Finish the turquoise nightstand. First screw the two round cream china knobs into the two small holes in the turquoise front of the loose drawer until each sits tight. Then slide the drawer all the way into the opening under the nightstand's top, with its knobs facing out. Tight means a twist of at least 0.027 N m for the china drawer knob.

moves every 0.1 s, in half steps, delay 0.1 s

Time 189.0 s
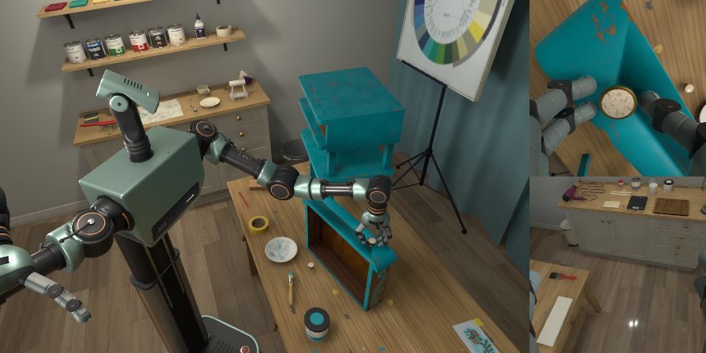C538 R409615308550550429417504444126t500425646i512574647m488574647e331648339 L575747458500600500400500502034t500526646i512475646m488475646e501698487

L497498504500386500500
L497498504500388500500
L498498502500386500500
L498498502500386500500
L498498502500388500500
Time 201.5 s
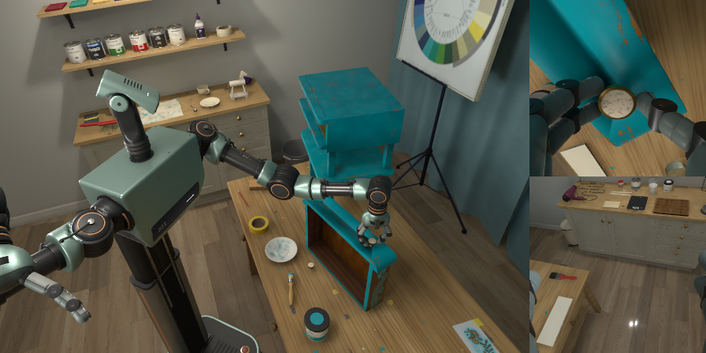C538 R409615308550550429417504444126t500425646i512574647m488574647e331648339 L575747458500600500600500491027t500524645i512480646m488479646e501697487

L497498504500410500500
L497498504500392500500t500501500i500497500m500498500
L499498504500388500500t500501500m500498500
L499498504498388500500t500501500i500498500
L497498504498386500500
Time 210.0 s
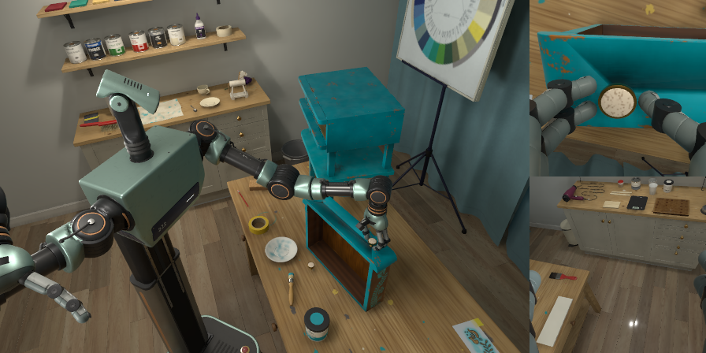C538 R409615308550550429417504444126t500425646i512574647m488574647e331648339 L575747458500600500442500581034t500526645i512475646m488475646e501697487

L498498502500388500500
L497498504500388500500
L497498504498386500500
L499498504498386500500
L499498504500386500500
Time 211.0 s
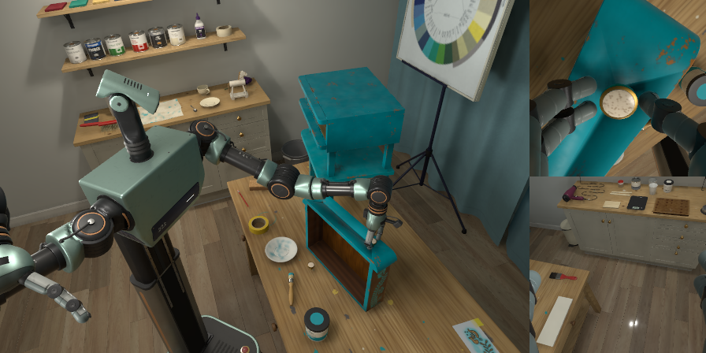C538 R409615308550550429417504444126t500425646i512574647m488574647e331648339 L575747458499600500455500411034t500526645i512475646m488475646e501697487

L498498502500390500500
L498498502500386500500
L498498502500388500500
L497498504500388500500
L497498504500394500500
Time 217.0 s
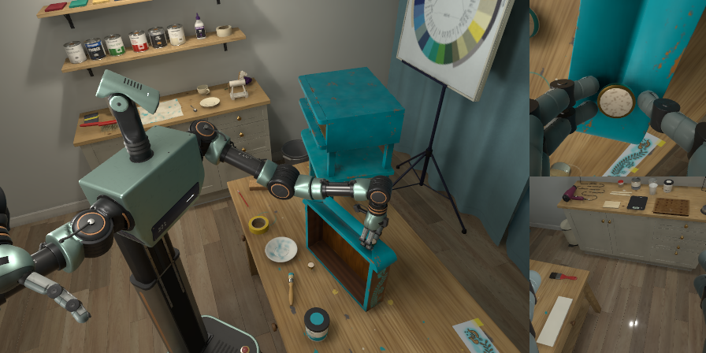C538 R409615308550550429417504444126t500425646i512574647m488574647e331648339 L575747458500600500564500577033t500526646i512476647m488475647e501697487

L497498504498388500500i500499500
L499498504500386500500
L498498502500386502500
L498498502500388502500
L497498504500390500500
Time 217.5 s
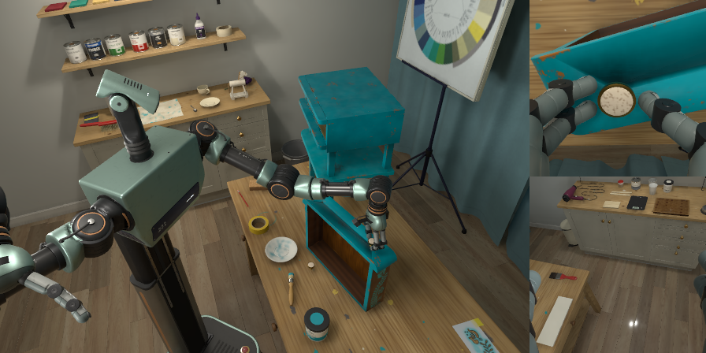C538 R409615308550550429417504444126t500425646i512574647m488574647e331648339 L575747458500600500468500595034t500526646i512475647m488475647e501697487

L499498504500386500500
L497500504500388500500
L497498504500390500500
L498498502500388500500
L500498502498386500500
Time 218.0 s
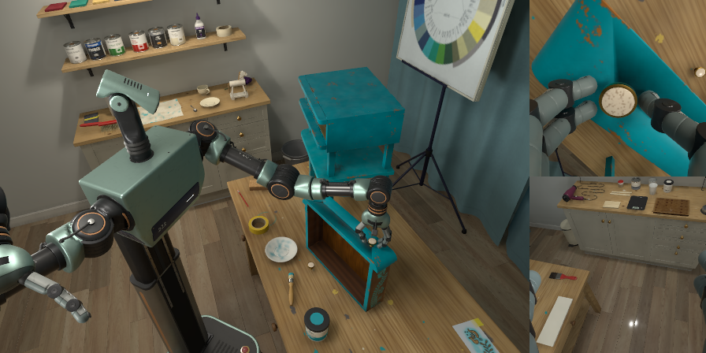C538 R409615308550550429417504444126t500425646i512574647m488574647e331648339 L575747458500600500403500524034t500526646i512475647m488475647e501697487

L499498504498386500500
L497498504500386500500
L497498504500388502500
L498498502500388500500
L497498504500386500500
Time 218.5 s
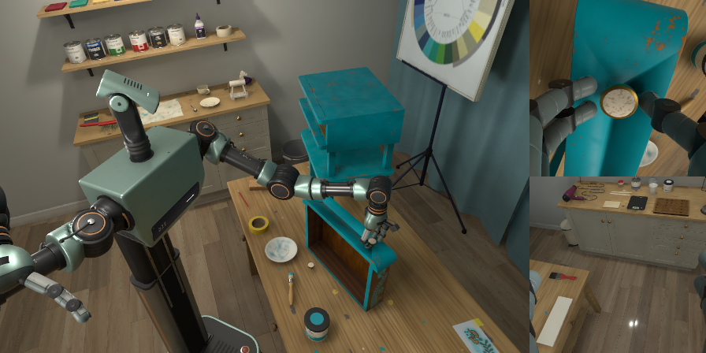C538 R409615308550550429417504444126t500425646i512574647m488574647e331648339 L575747458500600500429500430034t500526646i512475647m488475647e501697487

L498498502500390500500
L499498504500388500500
L497498504500388500500
L497498504500388500500
L497498504500386500500
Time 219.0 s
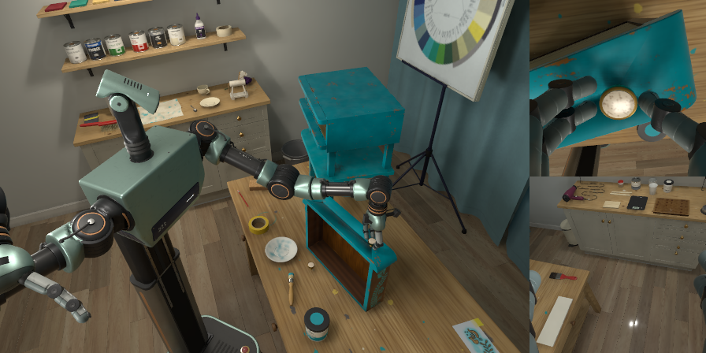C538 R409615308550550429417504444126t500425646i512574647m488574647e331648339 L575747458500600500523500403034t500526646i512475647m488475647e501697487

L500498502498394500500
L498498502498432500500
L497498504500474500500
hold
hold
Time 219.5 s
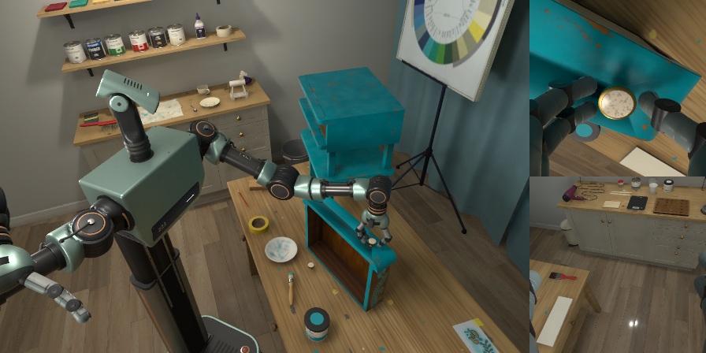C538 R409615308550550429417504444126t500425646i512574647m488574647e331648339 L575747458500600500581500441034t500526646i512475647m488475647e501698487

L500498502500504500500t500495500i500505500m500505500
L500498502500516500500m500506500
L497498504500552500500t500495500i500505500
L497498504500590500500t500497499i500503499m500503499
L497500504500608500500t500493497i500504498m500505498
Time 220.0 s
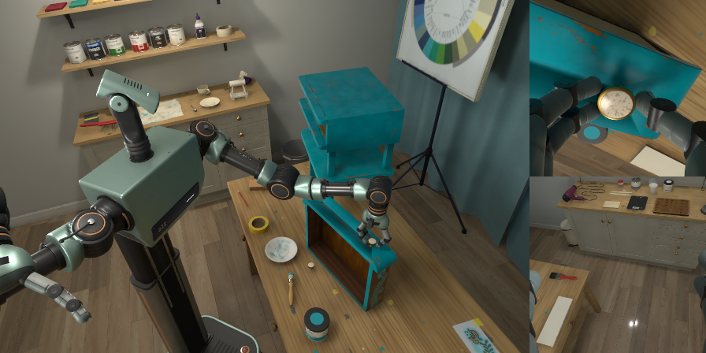C538 R409615308550550429417504444126t500425646i512574647m488574647e331648339 L575747458500600500570500428026t500523646i512479647m488479647e501697487

L497500504500612500500t500490497i500506498m500506498
L497498504500614500500t500491497
L497498506500612500500t500490497m500506498
L497498506498614500500
L497498506498614500500
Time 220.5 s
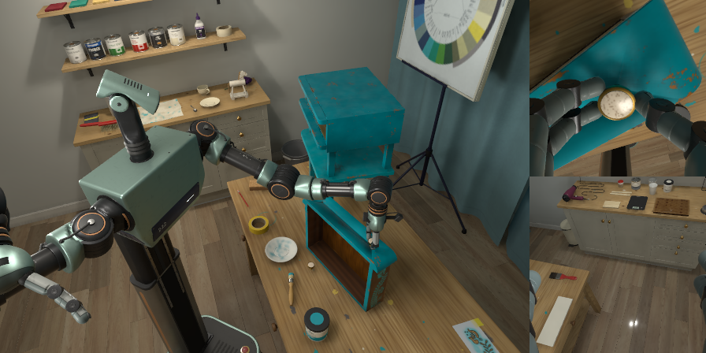C538 R409615308550550429417504444126t500425646i512574647m488574647e331648339 L575747458500600500477500403023t500521645i512482646m488480646e501697487

L499498506500616498500t500491497
L499498506500614498500
L499498506500614500500
L499498506500614500500
L499498506500614500500
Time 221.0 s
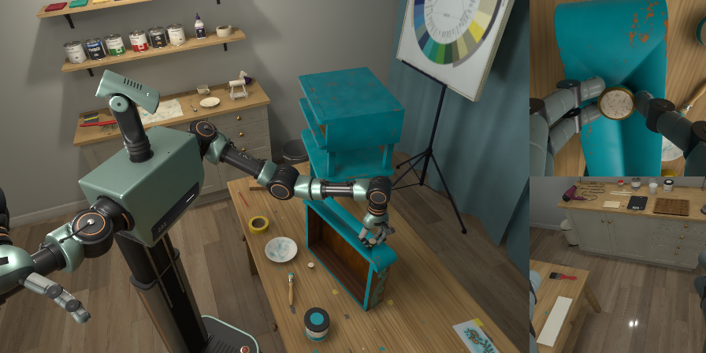C538 R409615308550550429417504444126t500425646i512574647m488574647e331648340 L575747458500600500405500470023t500521645i512482646m488480646e501697487

L499498506500614500500
L499498504500614498500
L499498504498614498500
L497498504498614500500
L499498504500612500500
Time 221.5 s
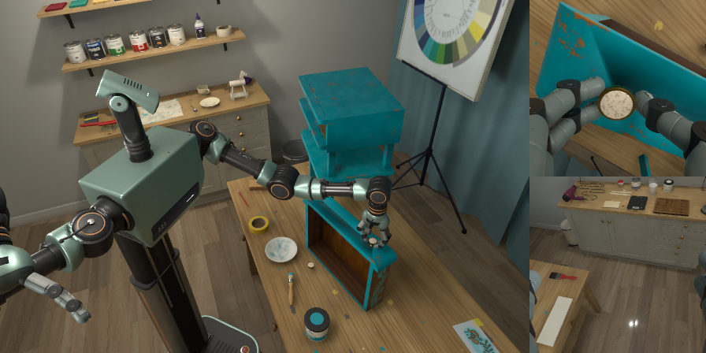C538 R409615308550550429417504444126t500425646i512574647m488574647e331648339 L575747458500600500426500567023t500521645i512482646m488480646e501698487

L500498502500612500500
L498498502500612500500
L498498502500614498500
L500498502500616498500
L500498502500614500500
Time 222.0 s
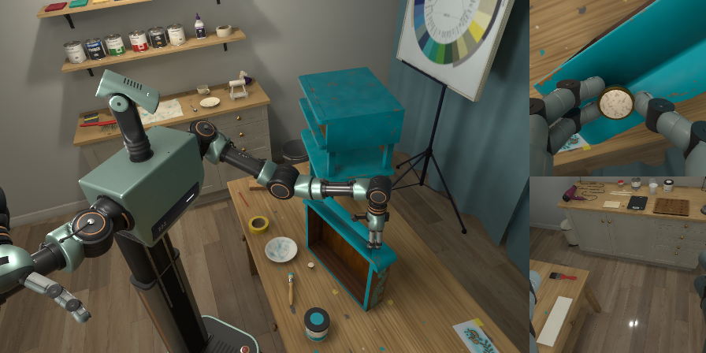C538 R409615308550550429417504444126t500425646i512574647m488574647e331648339 L575748458500600500519500598023t500521645i512481646m488480646e501698487

L500498502500614500500
L500498502498612500500
L500498502498614500500
L498498502500614498500
L498498502500606498500
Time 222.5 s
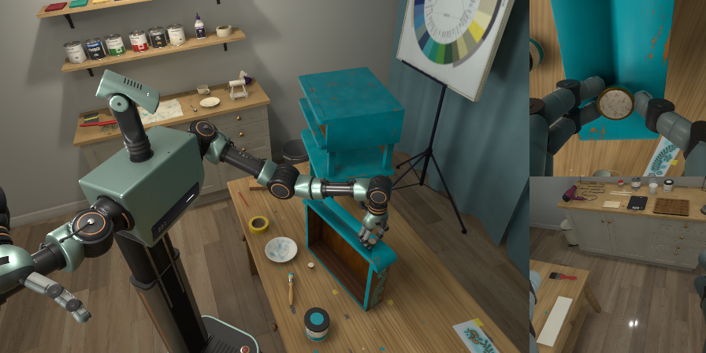C538 R409615308550550429417504444126t500425646i512574647m488574647e331648339 L575748458500600500594501534023t500521645i512481646m488480646e501697487

L498498502500568500500
L498498502500526500500
hold
hold
L497498504500496500500t500494498i500504499m500505499
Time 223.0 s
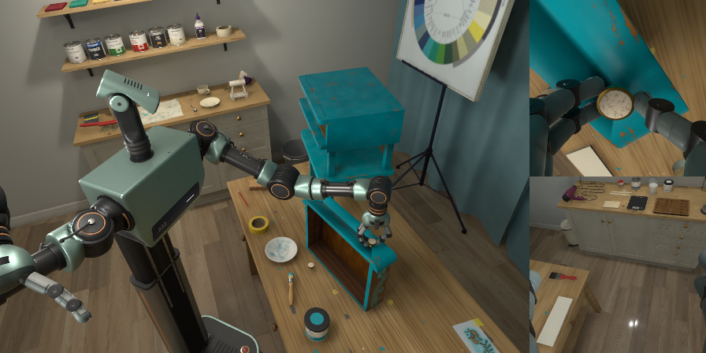C538 R409615308550550429417504444126t500425646i512574647m488574647e331648339 L575748458500600500599500483023t500521645i512481646m488480646e501697487

L497498504500492500500t500498500i500501500m500502500
L497498504500486500500t500501500i500499500m500499500
L498498502500476500500t500502500i500498500m500498500
L498498502500444500500t500503500i500497500m500497500
L498498502498410500500t500503500i500496500m500497500
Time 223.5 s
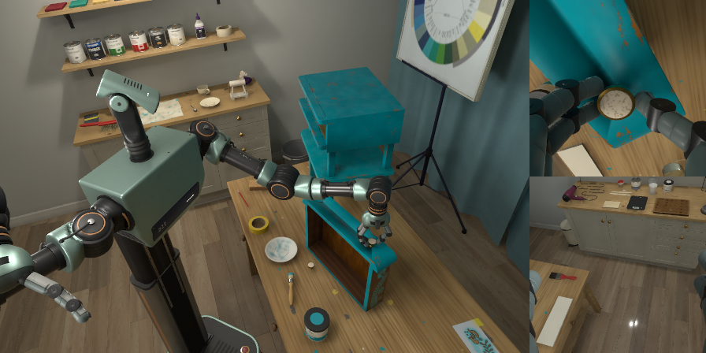C538 R409615308550550429417504444126t500425646i512574647m488574647e331648339 L575748458500600500600500494026t500522645i512480646m488478647e501697487

L497498504498392500500
L497498506500388502500i500497500
L497498504500390502500t500501500m500499500
L500498502500388500500t500501500
L498498502500388500500m500499500
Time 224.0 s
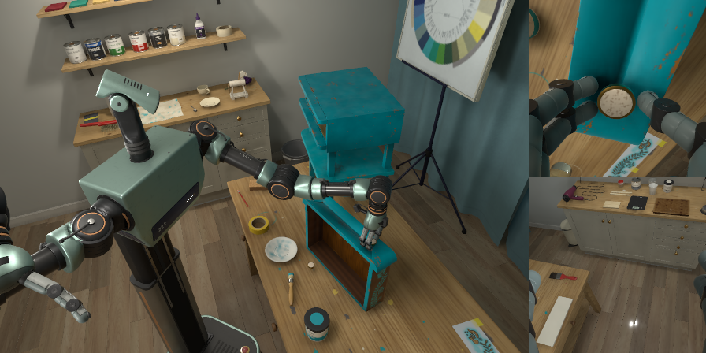C538 R409615308550550429417504444126t500425646i512574647m488574647e331648339 L575747458500600500565500576033t500525645i512476646m488475647e501697487

L497498504500386500500
L497498504500390500500
L497498504500386500500
L497498504498388500500
L499498504498388500500
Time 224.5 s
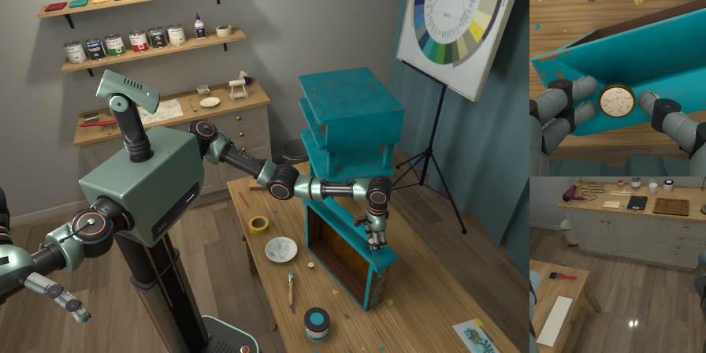C538 R409615308550550429417504444126t500425646i512574647m488574647e331648339 L575747458500600500469500595034t500526645i512475646m488475647e501698487

L499498504500390502500
L498498502500388502500
L498498502500388500500
L498498502500390500500
L497498504500388500500
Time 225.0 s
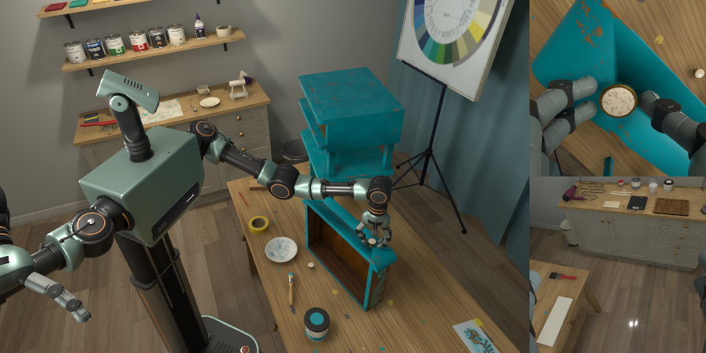C538 R409615308550550429417504444126t500425646i512574647m488574647e331648339 L575748458500600500403500523034t500526645i512475646m488475647e501697487

L497498504500388500500
L499498504500388500500
L499498504500388500500
L497498504500386500500
L498500502500388500500
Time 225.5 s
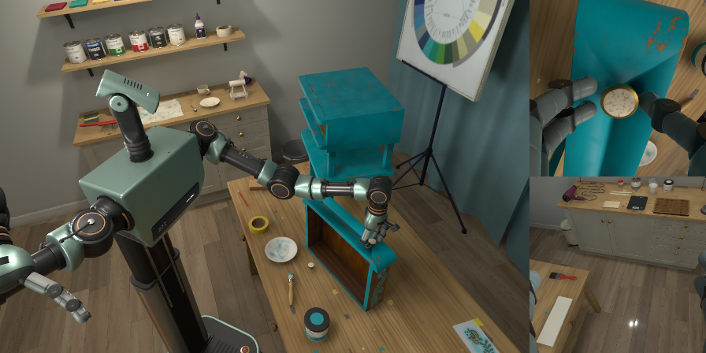C538 R409615308550550429417504444126t500425646i512574647m488574647e331648339 L575747458500600500430500429034t500526645i512475646m488475647e501697487

L498498502500388500500
L498498502500390500500
L497498504500388500500
L497498504500390500500
L499498504500388500500
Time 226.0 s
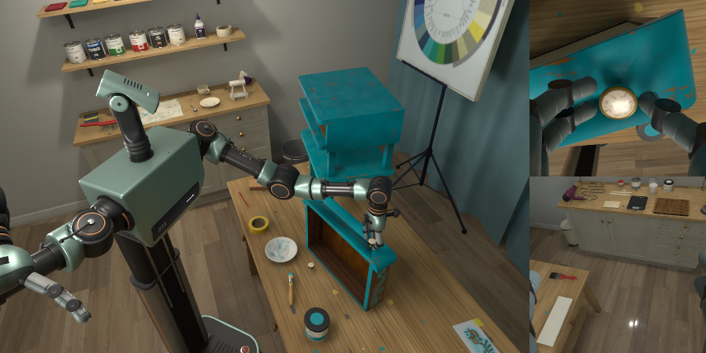C538 R409615308550550429417504444126t500425646i512574647m488574647e331648339 L575748458500600500524500403034t500526645i512475646m488475647e501697487

L499498504500394500500
L497498504500432500500
hold
L498498502500496500500
hold
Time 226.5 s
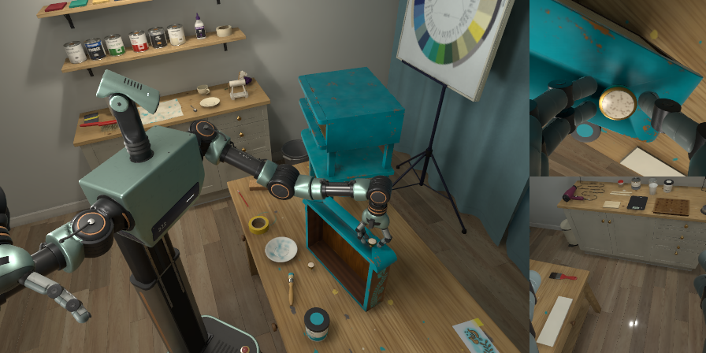C538 R409615308550550429417504444126t500425646i512574647m488574647e331648339 L575748458500600500581500441034t500526645i512475646m488475647e501697487

hold
L497498504498506500500t500496500i500504500m500505500
L497498504498516500500t500495500
L499500504500552500500t500495500i500504500m500505500
L499500504500590500500t500499500i500501500m500501500
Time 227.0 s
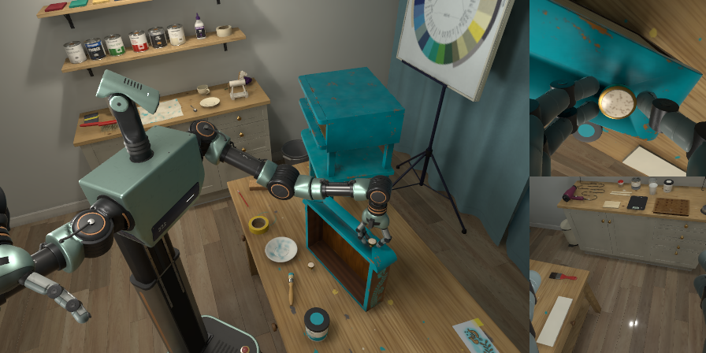C538 R409615308550550429417504444126t500425646i512574647m488574647e331648339 L575747458500600500578500437029t500524646i512478646m488478647e501698487

L497498504500610500500t500496498i500502499m500503499
L495498503500612498500t500492497i500505499m500506498
L495498503500614498500t500490496i500506498m500507497
L497498506500614500500m500506498
L497498506500612500500t500489497i500505499m500507498
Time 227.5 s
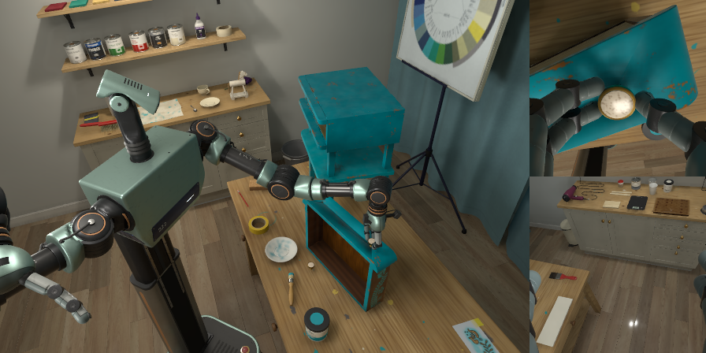C538 R409615308550550429417504444126t500425646i512574647m488574647e331648339 L575748458500600500496500400023t500522645i512481646m488480646e501698487

L497498506500614500500
L497498506500614500500
L499498506500616500500t500490497
L499498506498614500500
L501498506498612500500
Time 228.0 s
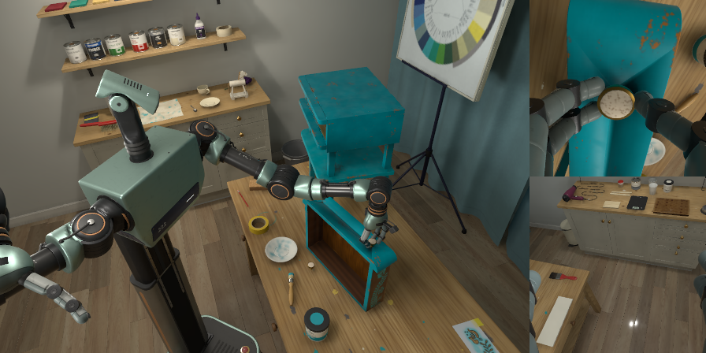C538 R409615308550550429417504444126t500425646i512574647m488574647e331648340 L574748458500600500412500452023t500521645i512481646m488480646e501697487

L501498506500612498500
L499498506500614498500
L497498504500614500500
L499498504500614500500
L499498504500614500500
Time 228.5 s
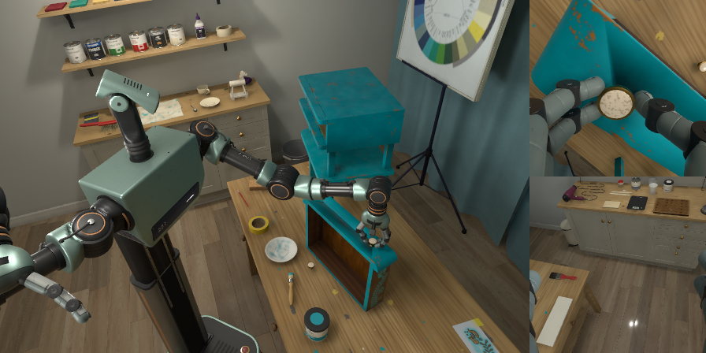C538 R409615308550550429417504444126t500425646i512574647m488574647e331648339 L575748458500600500413500550023t500521645i512481646m488480646e501698487

L499498504500612498500
L500498502500614498500
L500498502500612500500
L500498502500614500500
L500498502498614500500
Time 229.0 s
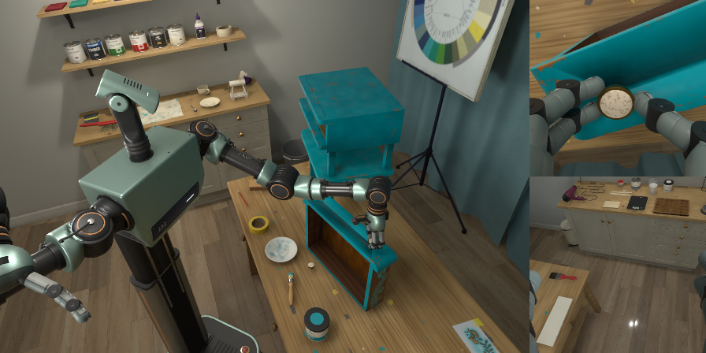C538 R409615308550550429417504444126t500425646i512574647m488574647e331648339 L575748458500600500498500600023t500521645i512481646m488480646e501698487

L500498502498614500500
L500498502500612500500
L500498502500614498500
L498498502500614498500
L498498502500612500500
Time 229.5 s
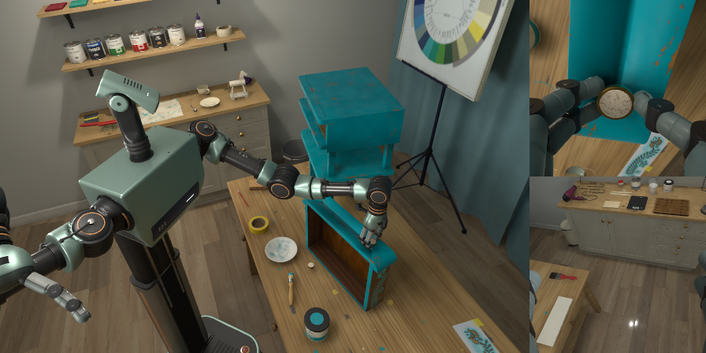C538 R409615308550550429417504444126t500425646i512574647m488574647e331648339 L575748458500600500585500552023t500520645i512481646m488480646e501697487

L498498502500606500500t500492498i500506498
L498498502500568500500
L496498501500526500500
Lt500492497i500505498
Lm500507498
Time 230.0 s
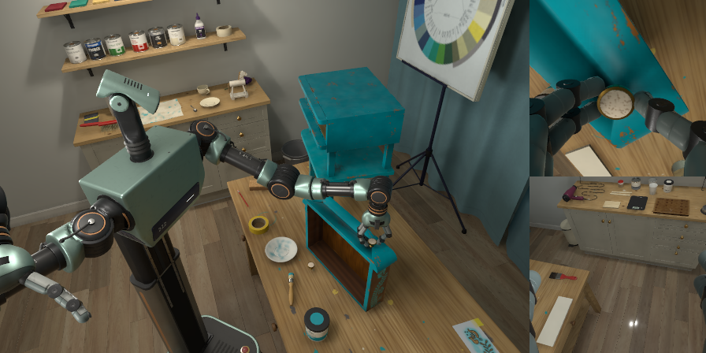C538 R409615308550550429417504444126t500425646i512574647m488574647e331648339 L575748458500600500599500484023t500521645i512481646m488480646e501697487

Lt500494498i500503499m500505499
L497498504498496500500t500498500i500501500m500502500
L497498504498492500500t500501500i500499500m500499500
L497498504500486500500t500502500i500498500m500498500
L498498502500476500500t500503500i500497500m500497500
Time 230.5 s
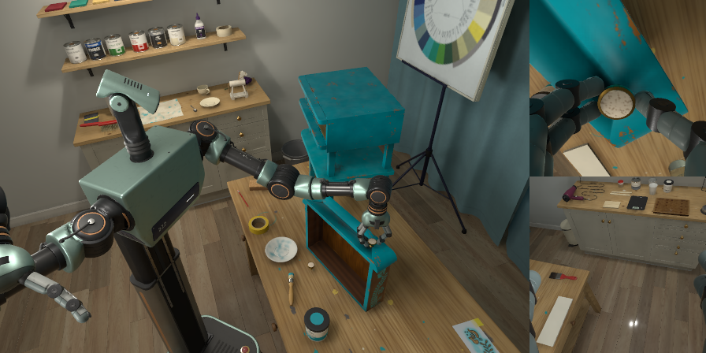C538 R409615308550550429417504444126t500425646i512574647m488574647e331648339 L575748458500600499599500487026t500523646i512480646m488479647e501698487

L498498502500444500500t500503500i500496500m500496500
L497500504500410500500
L497498504500392500500t500502500
L499498504500388500500i500498501
L499498504500386502500
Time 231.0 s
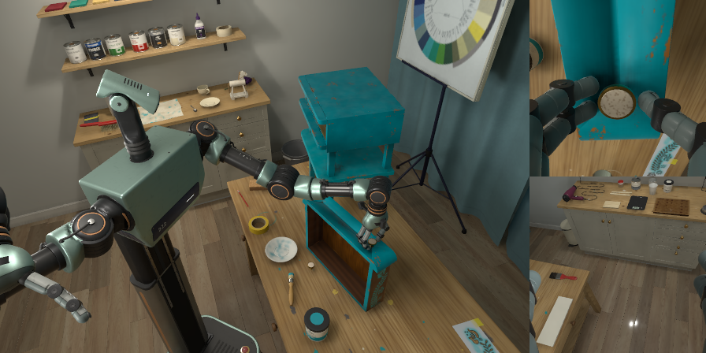C538 R409615308550550429417504444126t500425646i512574647m488574647e331648339 L575748458500600500585500553033t500526646i512476646m488475647e501698487

L497498504500388502500
L498498502500388500500i500499500
L498498502500388500500
L497498504500386500500
L499498504500390500500
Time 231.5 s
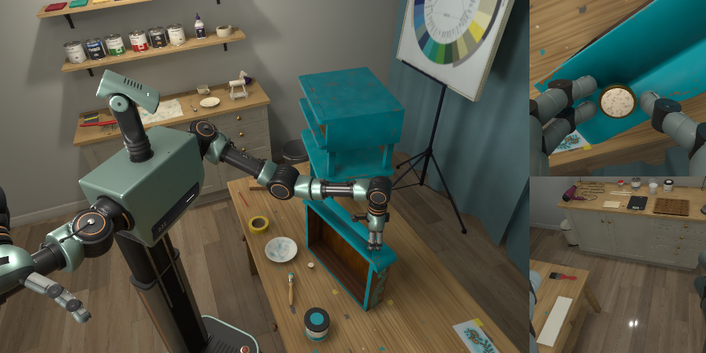C538 R409615308550550429417504444126t500425646i512574647m488574647e331648339 L575748458500600500499500600035t500527646i512475647m488475647e501697487

L499498504500388500500
L497498504500388500500
L497498504498388500500
L498498502498390500500
L499498504500388500500
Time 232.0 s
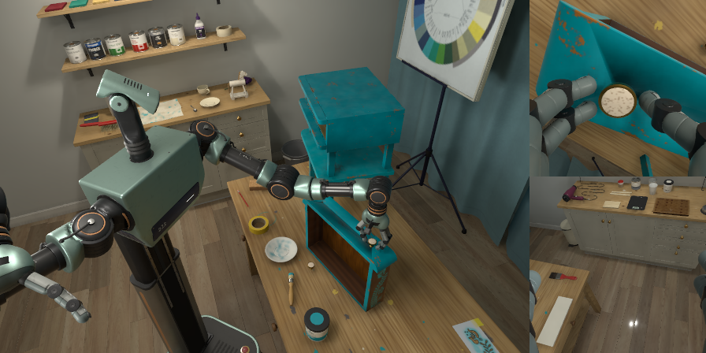C538 R409615308550550429417504444126t500425646i512574647m488574647e331648339 L575748458500600500414500551035t500527646i512474647m488475647e501698487

L498498502500388502500
L498498502500388502500
L497498504500388500500
L497498504500386500500
L497498504500388500500
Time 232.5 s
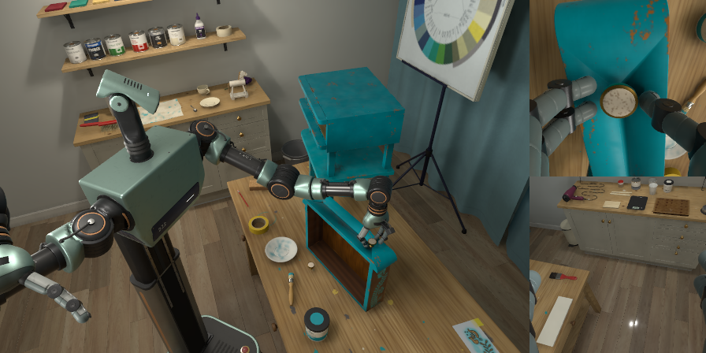C538 R409615308550550429417504444126t500425646i512574647m488574647e331648339 L575748458500600500411500454035t500527646i512474647m488475647e501697487

L499498504500390500500
L499498504500388500500
L498498502500388500500
L498498502500388500500
L498498502500386500500
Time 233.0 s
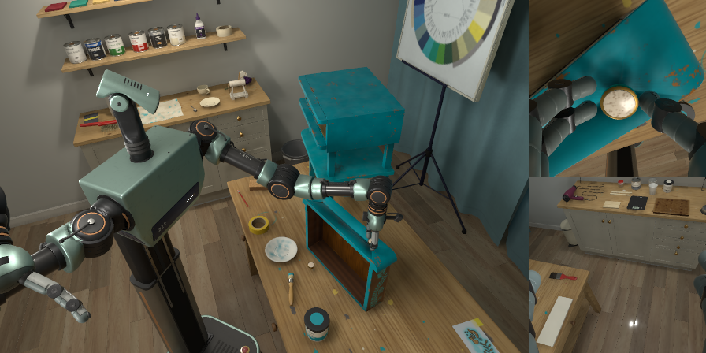C538 R409615308550550429417504444126t500425646i512574647m488574647e331648339 L575748458500600500493500400035t500527646i512474647m488475647e501697487

L497498504500388500500
L497498504500388500500
L497500504500396500500
L499498504500434500500
L499498504500476500500
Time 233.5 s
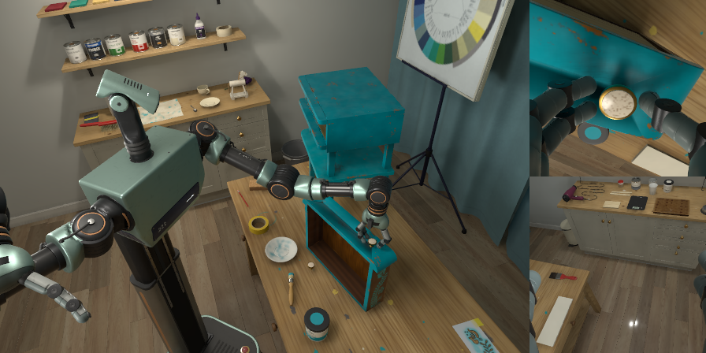C538 R409615308550550429417504444126t500425646i512574647m488574647e331648339 L575748458500600500578500438035t500527646i512474647m488475647e501698487

hold
hold
L498498502498506500500t500495500i500504500m500505500
L498498502498516500500t500494500i500505500
L497498504500552500500i500505500m500505500
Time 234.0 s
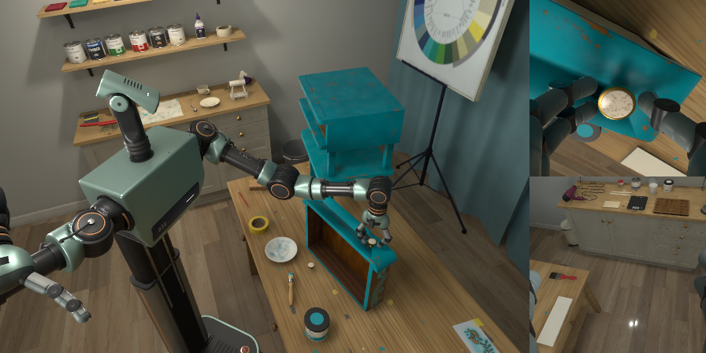C538 R409615308550550429417504444126t500425646i512574647m488574647e331648339 L575748458500600500579500439030t500524646i512476647m488477647e501697487

L497498504500590500500t500498499i500501499m500501499
L497498504500608500500t500495498i500503499m500503499
L497498504500614498500t500491496i500505498m500506498
L497498504500616498500t500489496i500506498m500507498
L497498506500614500500t500489497i500506499m500508498
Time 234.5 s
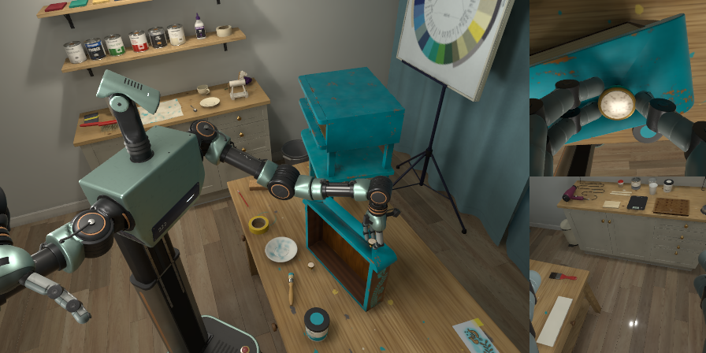C538 R409615308550550429417504444126t500425646i512574647m488574647e331648339 L575748458500600500507500400023t500521645i512481645m488480646e501697487

L497498506500612500500i500505499
L497498506500614500500
L497498506500616500500
L499498506500614500500i500504499m500507498
L499498506500612500500
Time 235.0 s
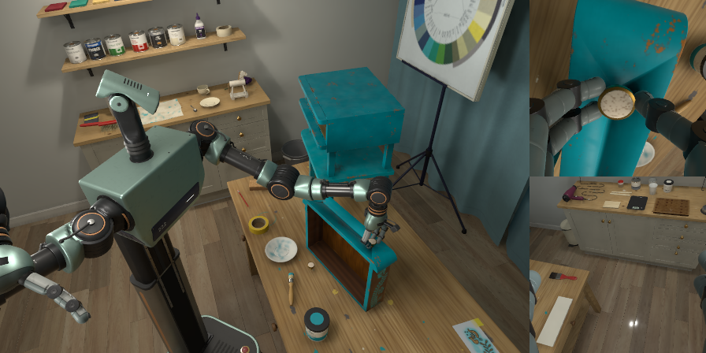C538 R409615308550550429417504444126t500425646i512574647m488574647e331648339 L575748458500600500418500443023t500521645i512482646m488481646e501697487

L498498508498614498500t500491497m500506498
L499498506498614498500t500492497i500503499
L499498506500612500500
L499498504500614500500
L499498504500614500500i500504499
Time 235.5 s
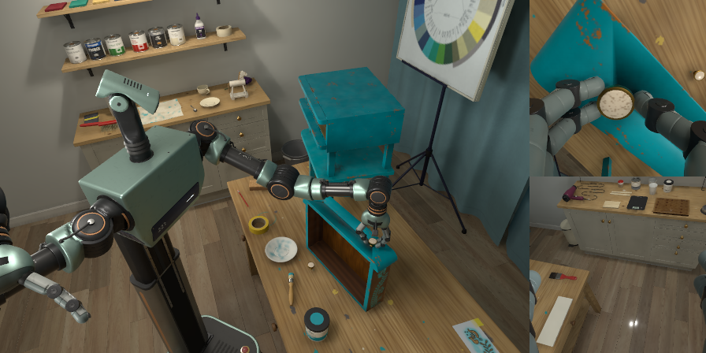C538 R409615308550550429417504444126t500425646i512574647m488574647e331648339 L575748458500600500408500540023t500521645i512481646m488480646e501698487

L499498504500616498500i500505499m500507498
L500498502500612498500t500491497i500505498
L498500502500614500500t500490497i500506498m500509497
L500498502500616500500
L500498502500614500500
